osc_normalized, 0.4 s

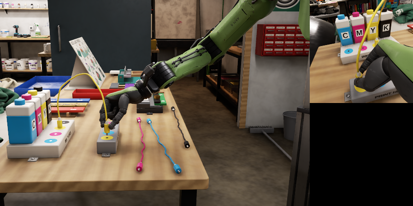R 479 -454 83, 62 20 -76, 36 -93 5, 4, tips 15 34 124, 16 60 125, 7 45 63, -10 43 56. Base. Camera 1041 337 388, -67 -70 -24, -72 69 1

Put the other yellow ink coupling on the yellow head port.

[-0.005, -0.004, -0.034, 0.015, 0.018, -0.047, 0.99, 0.000, 0.000, 0.000, 0.000, 0.000, 0.000, 0.000, 0.000, 0.000, 0.000, 0.000, 0.000, 0.000, 0.000, 0.000]
